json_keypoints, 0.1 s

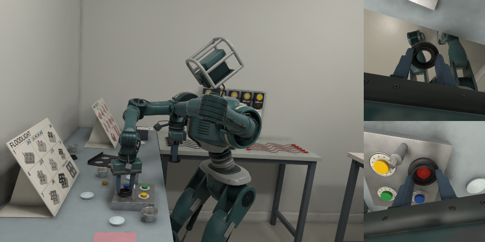R 493 66 65, -1 -9 -100, 99 -11 0, 41. L 267 49 169, -1 0 -100, -39 -92 0, 40. Base. Camera 919 1067 574, -54 -82 -20, -84 54 9
{"right": {"points": [494.5, 77.0, 184.4, 462.8, 69.4, 65.0, 523.3, 62.7, 64.8]}, "left": {"points": [268.1, 49.4, 289.4, 255.8, 21.3, 169.5, 279.1, 77.0, 169.3]}, "base": [0.0, 0.0, 0.000]}

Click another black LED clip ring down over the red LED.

{"right": {"points": [494.4, 77.2, 178.9, 467.8, 69.0, 59.5, 518.5, 63.4, 59.4]}, "left": {"points": [268.2, 49.4, 289.4, 257.8, 25.8, 169.5, 277.2, 72.4, 169.3]}, "base": [-0.1, -0.1, 0.000]}
